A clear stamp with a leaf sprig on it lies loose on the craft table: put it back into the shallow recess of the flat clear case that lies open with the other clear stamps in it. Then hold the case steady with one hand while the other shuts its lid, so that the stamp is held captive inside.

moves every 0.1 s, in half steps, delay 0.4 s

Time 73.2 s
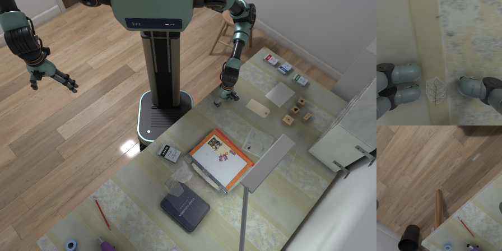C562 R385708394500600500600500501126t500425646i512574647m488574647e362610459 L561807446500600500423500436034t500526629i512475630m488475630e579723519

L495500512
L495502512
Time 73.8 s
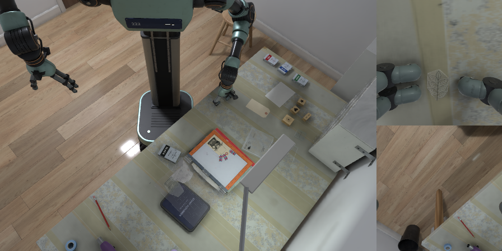C562 R385708394500600500600500501126t500425646i512574647m488574647e362610459 L560808448500600500423500436034t500526629i512475630m488475630e577723521

L501510502
L501498502
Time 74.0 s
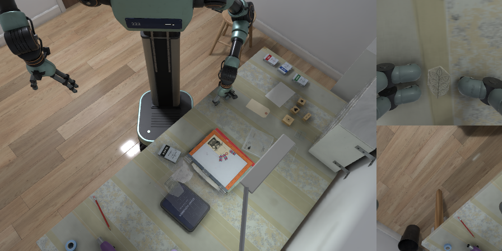C562 R385708394500600500600500501126t500425646i512574647m488574647e362610459 L559808449499600500423500436034t500526629i512475630m488475630e577722521

Lt500500501
Li500500501m500500501
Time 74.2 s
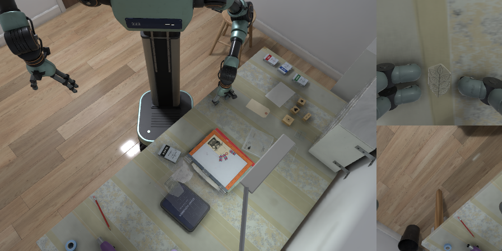C562 R385708394500600500600500501126t500425646i512574647m488574647e362610459 L559809450499600500424500436034t500526629i512475630m488475630e576723522

hold
hold
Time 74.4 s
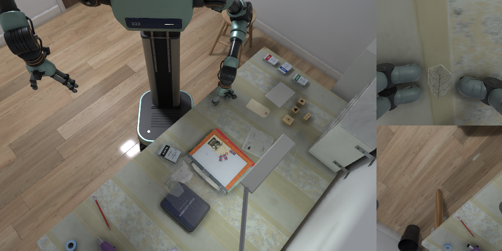C562 R385708394500600500600500501126t500425646i512574647m488574647e362610459 L559810450500600500424500436034t500526629i512475630m488475630e575723522

L500500500
Lt500497500i500502500m500502500
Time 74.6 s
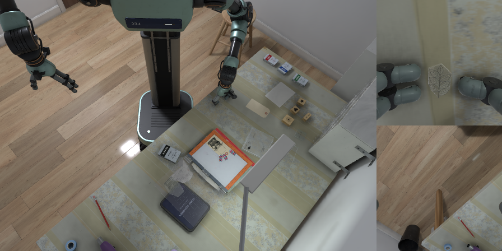C562 R385708394500600500600500501126t500425646i512574647m488574647e362610459 L559810450499600500424500436034t500526629i512475630m488475630e575723522

Lt500495500i500505500m500505500
hold
Lt500496500i500505500m500505500
Li500505500m500505500
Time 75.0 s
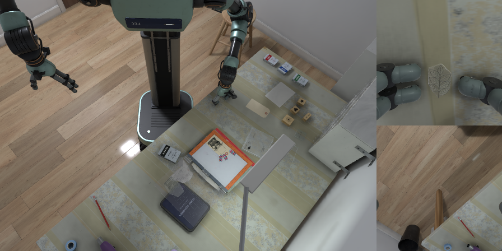C562 R385708394500600500600500501126t500425646i512574647m488574647e362610459 L559809450499600500424500436034t500526630i512475630m488475631e575723522

Lt500498500i500505500m500505500
L501502502t500497500i500505500m500505500
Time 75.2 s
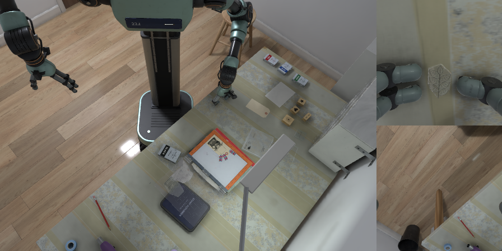C562 R385708394500600500600500501126t500425646i512574647m488574647e362610459 L559809450499600500424500436030t500524630i512477630m488477630e575723522

Lt500497500i500505500m500505500
L501500502t500496500i500504500m500505500
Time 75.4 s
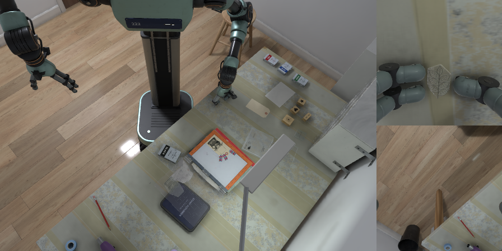C562 R385708394500600500600500501126t500425646i512574647m488574647e362610459 L559810450499600500424500436025t500522630i512480630m488480630e575723522

Lt500501500i500499500m500502500
Lt500499499i500501499m500501499
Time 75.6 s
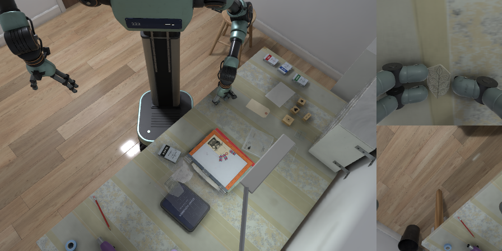C562 R385708394500600500600500501126t500425646i512574647m488574647e362610459 L559810449499600500424500436021t500521630i512483630m488483630e575723522

Lt500497498i500502499m500502499
hold
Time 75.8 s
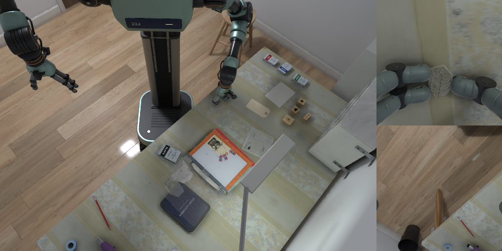C562 R385708394500600500600500501126t500425646i512574647m488574647e362610459 L559810449499600500423499436017t500519629i512485630m488485630e575723522

Li500503499m500503499
Lt500496499
hold
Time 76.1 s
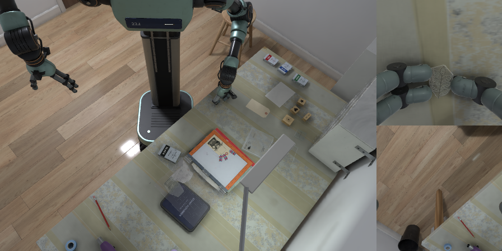C562 R385708394500600500600500501126t500425646i512574647m488574647e362610459 L559810450499600500423500436017t500519629i512485630m488486630e575723522

hold
L501484502
L504464499
L512452484500498500500
L524450466500494500500
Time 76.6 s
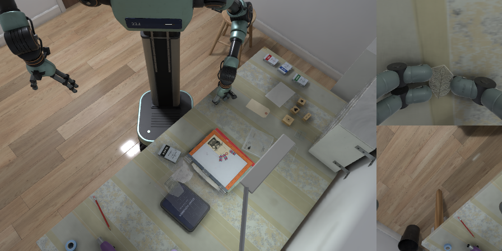C562 R385708394500600500600500501126t500425646i512574647m488574647e362610459 L559810450499600500423500436016t500519629i512486630m488486630e575723522

L540468443500490500500
L554488427500486500500
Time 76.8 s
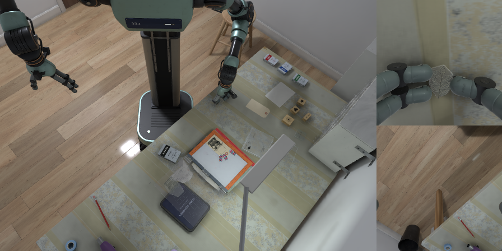C562 R385708394500600500600500501126t500425646i512574647m488574647e362610459 L559807449499600500424500436016t500519630i512486630m488486631e576722522

L559496419500486500500
L559496419500486500500
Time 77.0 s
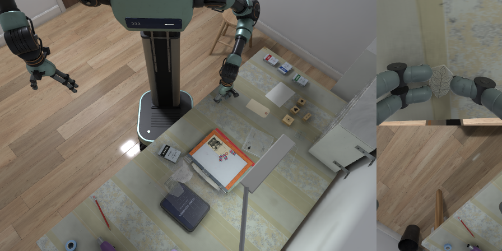C562 R385708394500600500600500501126t500425646i512574647m488574647e362610459 L561802447499600500424500435016t500519630i512486630m488486631e582719520

L560496417500486500500
L557498420499486498500
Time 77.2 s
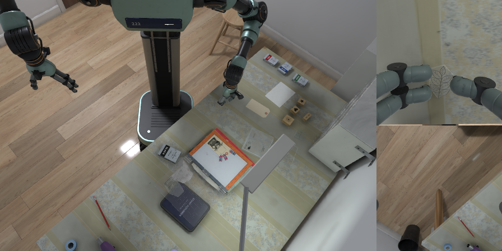C562 R385708394500600500600500501126t500425646i512574647m488574647e362610459 L566799440500600500427500431016t500519630i512486630m488486631e589716514

L557498420499486498500
L559496419498486499500
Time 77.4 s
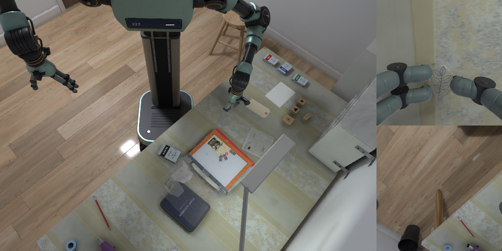C562 R386708394500600500600500501126t500425646i512574647m488574647e362610459 L572799431499600500431500428016t500519630i512486630m488486631e592718507

L557496420498486499500
L557498420499486498500
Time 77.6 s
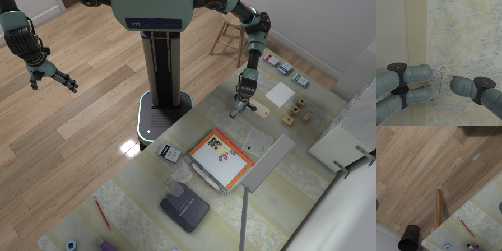C562 R386708394500600500600500501126t500425646i512574647m488574647e362610459 L579799422499600501435500424016t500519630i512486630m488486631e592720499

L555498422499486498500
L551498430499486498500
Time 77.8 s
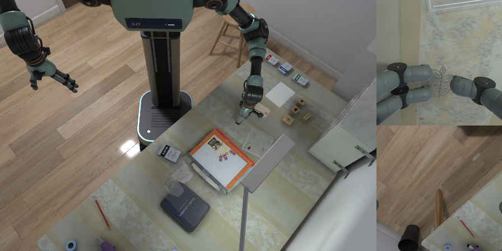C562 R386708394500600500600500501126t500425646i512574647m488574647e362610459 L585799413500600500439500421016t500519630i512486630m488486631e590724492

L544506440499488498500
L531516456498492499500
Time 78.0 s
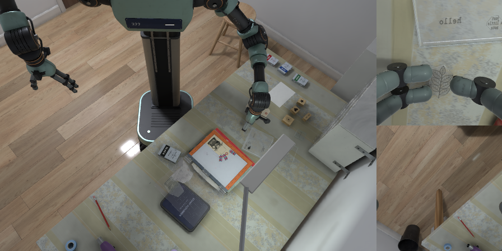C562 R386708394500600500600500501126t500425646i512574647m488574647e362610459 L591799404500600500444500417016t500519630i512486630m488486631e588726484

L516526477
L507530494
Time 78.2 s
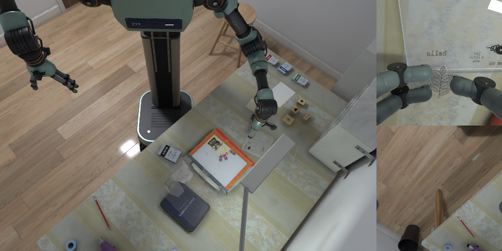C562 R386708394500600500600500501126t500425646i512574647m488574647e362610460 L597799395500600500448500415016t500519630i512486630m488486631e586728475

L501518502
hold
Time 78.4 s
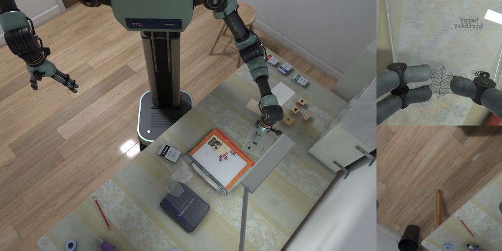C562 R386708394500600500600500501126t500425646i512574647m488574647e362610460 L602800389499600501452500412016t500519630i512486630m488486631e583729467

L499498502
hold
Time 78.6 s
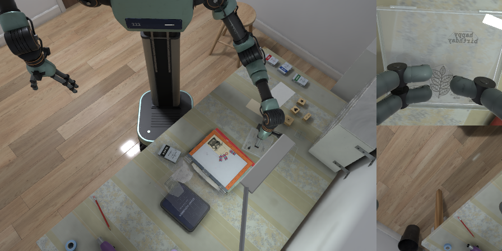C562 R386708394500600500600500501126t500425646i512574647m488574647e362610460 L603803387500600500452500412016t500519630i512486630m488486631e582729463

L501500502
L501506502
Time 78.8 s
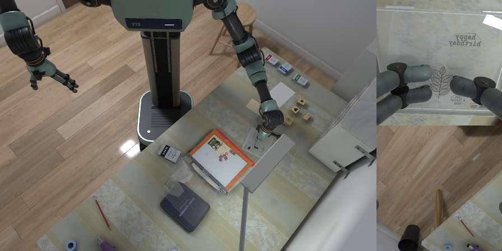C562 R386708394500600500600500501126t500425646i512574647m488574647e362610460 L603805387500600500452500412016t500519630i512486630m488486631e581730462

L498514501502498499500
L498516501
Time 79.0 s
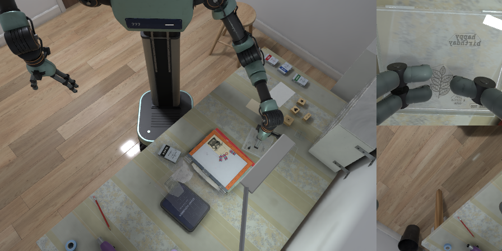C562 R386708394500600500600500501126t500425646i512574647m488574647e362610460 L603805387500600500452500412016t500519630i512486630m488486631e580730462

L498514501
L501508502
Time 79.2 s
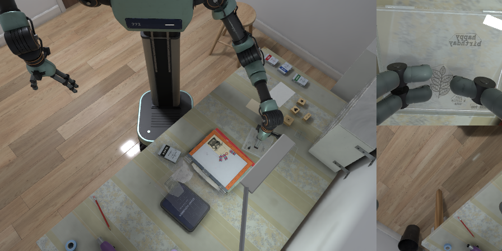C562 R386708394500600500600500501126t500425646i512574647m488574647e362610460 L603805387500600500452500412016t500519630i512486630m488486631e580730462

hold
hold
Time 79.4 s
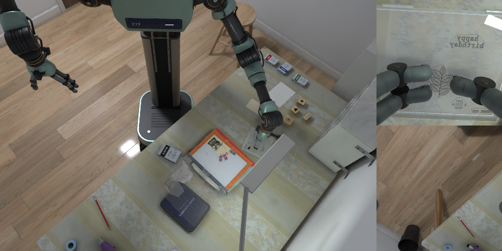C562 R386708394500600500600500501126t500425646i512574647m488574647e362610460 L603807387500600501453501412016t500519630i512486630m488486631e579730461

hold
hold
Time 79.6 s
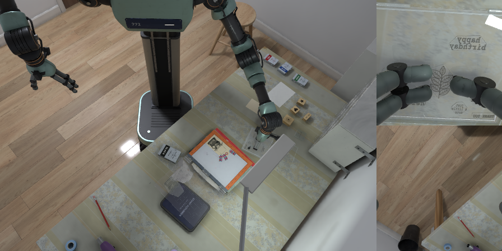C562 R386708394500600500600500501126t500425646i512574647m488574647e362610460 L603809387500600501453501412016t500519630i512486630m488486631e579731460

L501498502t500497498i500502500
L501498502499498502500t500499500i500501500m500501500
Lt500501500i500499500m500499500
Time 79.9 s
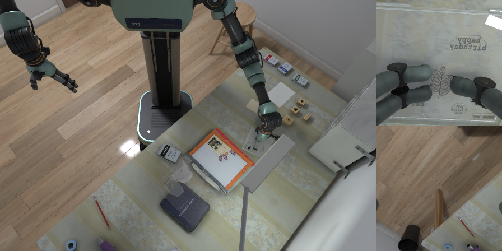C562 R385708394500600500600500501126t500425646i512574647m488574647e362610460 L603809387500600500453501412016t500519630i512486630m488486631e579731460

L501494502t500503500i500498500m500498500
L501480502t500504500i500496500m500496500
L505468505t500505500i500493500m500493500
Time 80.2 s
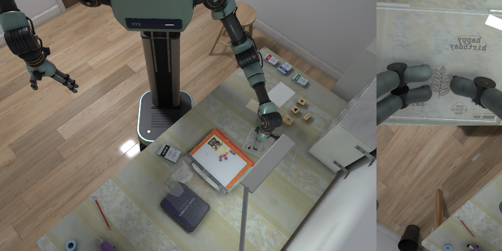C562 R385708394500600500600500501126t500425646i512574647m488574647e362610460 L603809387501600500453501412016t500519630i512486630m488486631e579731460

L525472514t500503500
L549482526t500501500
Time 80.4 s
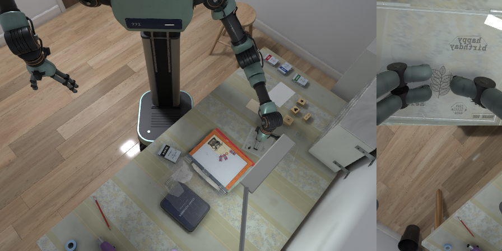C562 R386708394500600500600500501126t500425646i512574647m488574647e362610460 L603809387499600500454500411016t500519630i512485631m488486631e579731460

L559492531500500500500
L556498530
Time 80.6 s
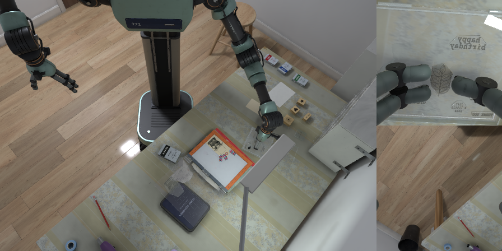C562 R386708394500600500600500501126t500425646i512574647m488574647e362610460 L603807387500600500454500411020t500521630i512484631m488484631e580730461

L552508529
L542516524
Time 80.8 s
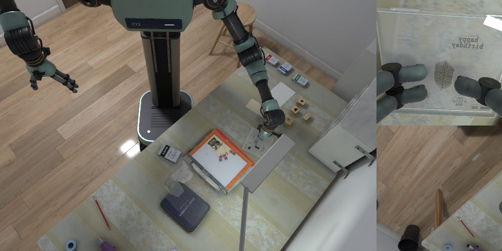C562 R385708394500600500600500501126t500425646i512574647m488574647e362610460 L605804388500600500454500411026t500524630i512480631m488480631e582729463

L523522514
L507524504
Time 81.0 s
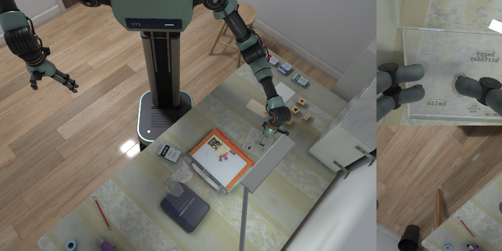C562 R386708394500600500600500501126t500425646i512574647m488574647e362610460 L612803391500600500454500411028t500524630i512478631m488479631e586726464

L501516502
hold
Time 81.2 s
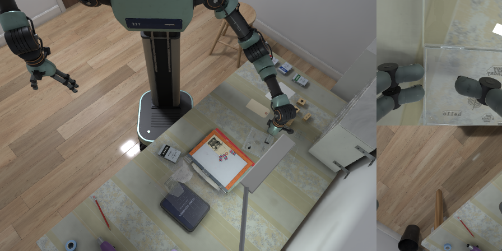C562 R386708394500600500600500501126t500425646i512574647m488574647e362610460 L618804394500600500454500411028t500524630i512478631m488478631e588725465

hold
hold
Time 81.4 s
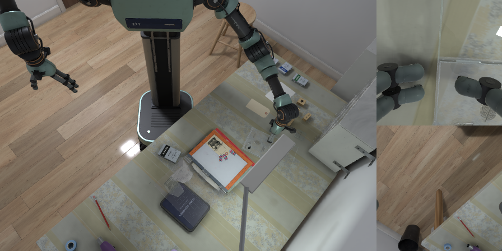C562 R386708394500600500600500501126t500425646i512574647m488574647e362610460 L621807396499600500454500411028t500524630i512478631m488478631e588724465

hold
Rt500498499i500502499m500502499
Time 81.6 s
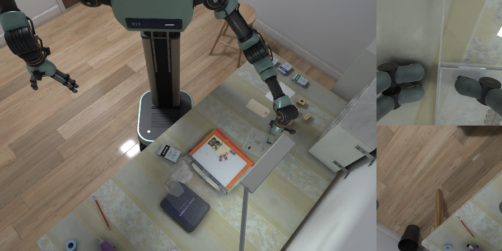C562 R386708394500600500600500501126t500425646i512574647m488574647e362610460 L621809396499600500454500411028t500524630i512478631m488478631e587725463

Rt500491495i500509496m500509496
Rt500482488i500519489m500519489
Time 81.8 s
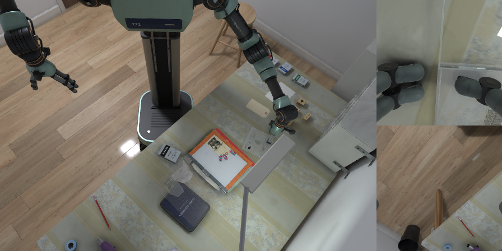C562 R386708394500600500600500501126t500425646i512574647m488574647e362610460 L621809396500600500454500411028t500524630i512478631m488478631e587725463

Rt500477483i500525484m500525484
Rt500480484i500521485m500521485
hold
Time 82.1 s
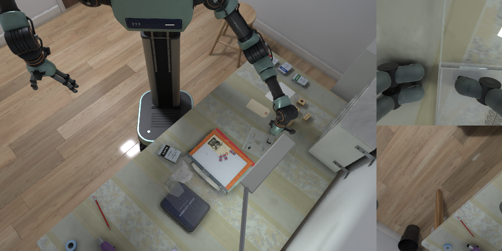C562 R386708394500600500600500501126t500424645i512574646m488574646e362610460 L621809396500600500454500411028t500524630i512478631m488478631e587725463

Rt500495495
hold
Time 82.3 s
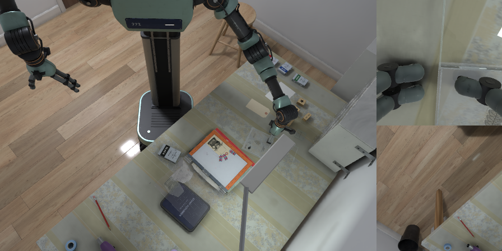C562 R386708394500600500600500501126t500414639i512585641m488585641e362610460 L621809396500600500454500411028t500523630i512478631m488478631e587725463

hold
Lt500493500i500505500m500505500
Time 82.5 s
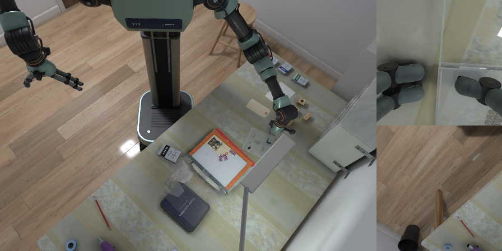C562 R386708394500600500600500501126t500401629i512598632m488598632e362610460 L621809396500600500454500411028t500523630i512478631m488478631e587725463

hold
Li500505500m500505500
Lt500497500i500505500m500505500
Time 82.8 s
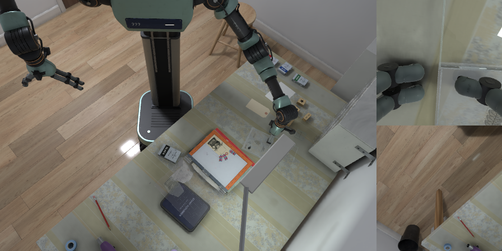C562 R386708394500600500600500501126t500398626i512601630m488601630e362610460 L621809396500600500454500411028t500523630i512478631m488478631e587725463

Lt500498500i500505500m500505500
Lt500498500i500505500m500505500
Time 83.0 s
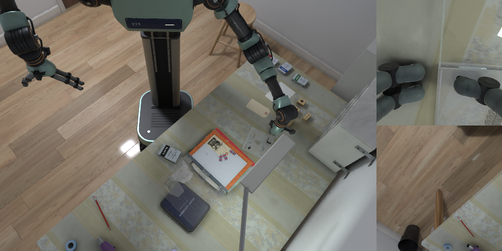C562 R386708394500600500600500501126t500398626i512601630m488601630e362610460 L621809396500600500454500411024t500521630i512480631m488480631e587725463

Lt500497500i500505500m500505500
Lt500496500i500505500m500505500
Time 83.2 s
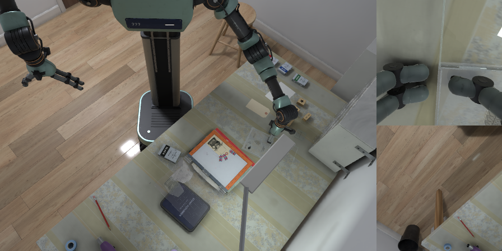C562 R386708394500600500600500501126t500398626i512601630m488601630e362610460 L621809396500600500454500411017t500517630i512483631m488483631e587725463

Lt500496500i500505500m500505500
Lt500496500i500505500m500505500
